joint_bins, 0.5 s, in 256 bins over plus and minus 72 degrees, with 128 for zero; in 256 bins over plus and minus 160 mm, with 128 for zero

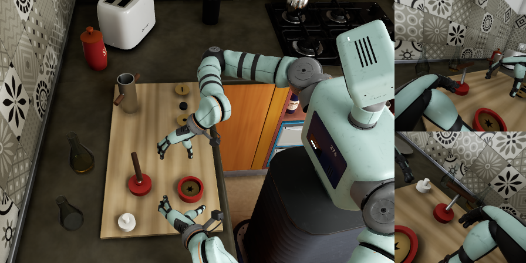R joints 69 55 -50 124 84 -115 125, 495 -130 1019, 9 13 -99, 98 -17 7, 72, tips 13 -4 105, 18 81 105, 3 82 105. L joints 56 50 -41 101 112 -51 51, 504 33 1023, -36 -76 -54, -91 42 0, 81, tips 13 14 102, 18 -92 103, 3 -93 104. Torso joints 246. Base. Camera 595 449 1868, -17 -60 -78, -97 22 4

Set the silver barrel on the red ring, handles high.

113 152 149 124 123 145 132 230 128 128 128 128 128 128 128 128 128 127 124 124 130 118 133 131 255 128 128 128 128 128 128 128 128 128 127 128 128 128
